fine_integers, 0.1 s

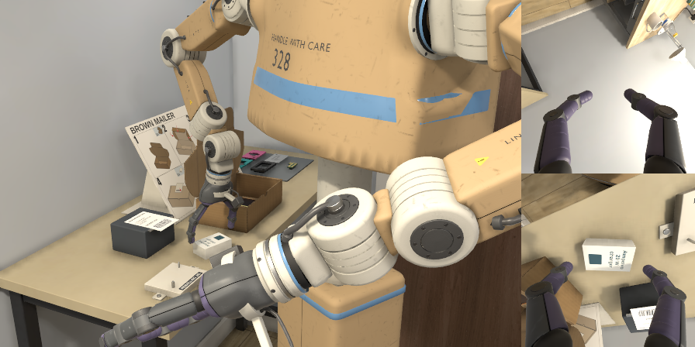R 54 -420 57, 3 -21 -98, 99 16 0, 107, tips 0 -62 146, 0 62 146. L 507 263 331, 71 -52 -47, 70 53 48, 47, tips 0 33 146, 0 -32 147. Base. Camera 665 730 666, -52 -79 -33, -83 55 0
5354,-42027,5697,19276,22643,-2068,10728,0,-6220,14594,0,6168,14631,50726,26307,33053,11606,16978,-375,4747,0,3251,14627,0,-3156,14655,0,0,0

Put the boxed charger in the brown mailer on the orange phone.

5382,-41979,3598,19266,22655,-2057,10707,0,-6230,14591,0,6191,14627,50740,26297,33067,11607,16978,-371,4758,0,3297,14595,0,-3201,14680,-6,-5,-1
